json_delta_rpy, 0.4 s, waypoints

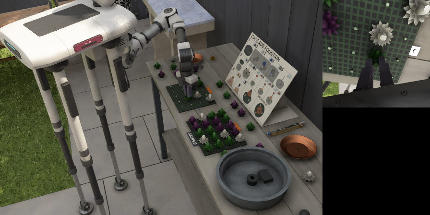R 416 -290 870, -1 -1 -100, 3 -100 1, 12. Base. Camera -568 -1481 1959, 45 66 -60, 78 -62 -10

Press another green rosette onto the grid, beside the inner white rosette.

{"arm": {"position": {"x": 1.4, "y": 0.2, "z": -0.3}, "grip": 0.28}}
